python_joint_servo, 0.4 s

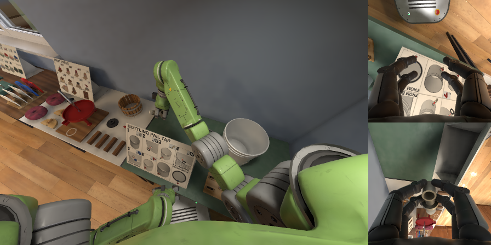R joints -24 7 79 37 126 152 -16, 526 40 318, 7 20 -98, -94 34 0, 6, tips 19 -11 145, 18 11 145, -18 15 146, -18 -15 146. L joints -77 -43 14 141 112 135 108, 189 64 122, 31 -2 -95, 6 100 0, 53, tips 18 34 146, 18 -34 147, -18 -34 147, -18 34 147. Torso joints 722. Base. Camera 104 -10 818, 57 -9 -81, -15 -99 0
right.servo_j([-0.413, 0.122, 1.384, 0.649, 2.197, 2.660, -0.274])
right.gripper.move(0.006)
right.move_thumb(0.019, -0.011, 0.145)
right.move_index(0.018, 0.011, 0.145)
right.move_middle(-0.018, 0.015, 0.146)
right.move_ring(-0.018, -0.015, 0.146)
left.servo_j([-1.349, -0.748, 0.247, 2.457, 1.951, 2.349, 1.884])
left.gripper.move(0.053)
left.move_thumb(0.018, 0.034, 0.146)
left.move_index(0.018, -0.034, 0.147)
left.move_middle(-0.018, -0.034, 0.147)
left.move_ring(-0.018, 0.034, 0.147)
torso.move(0.722)
base.move(0.000, 0.000, 0.000)

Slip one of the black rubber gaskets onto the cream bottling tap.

right.servo_j([-0.411, 0.116, 1.390, 0.651, 2.197, 2.662, -0.277])
right.gripper.move(0.000)
right.move_thumb(0.018, -0.006, 0.143)
right.move_index(0.019, 0.002, 0.142)
right.move_middle(-0.017, -0.004, 0.138)
right.move_ring(-0.017, 0.002, 0.138)
left.servo_j([-1.355, -0.747, 0.251, 2.453, 1.944, 2.357, 1.884])
left.move_index(0.018, -0.035, 0.147)
left.move_middle(-0.018, -0.035, 0.147)
left.move_ring(-0.018, 0.035, 0.147)
base.move(-0.002, -0.004, -0.033)
